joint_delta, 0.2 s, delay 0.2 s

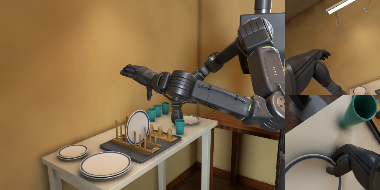R joints 54 32 -97 52 70 -56 -51, 485 -332 823, -9 -72 -69, 9 68 -72, 18, tips 13 24 104, 18 55 105, 3 54 105, -10 56 102, -23 57 92. L joints -24 38 48 109 116 -49 -43, 420 452 1219, 67 -46 -58, -65 1 -76, 81, tips 13 20 98, 18 -99 98, 4 -100 100, -11 -100 96, -24 -97 79. Torso joints 911. Base. Camera 50 1237 1386, 40 -89 -23, -91 -40 -3

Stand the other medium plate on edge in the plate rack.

R512450455474426432580501t500499501i500500500m500502501r500500500l500500500 L499499502502500500500500i500500500r500499500l500499499 B500500500
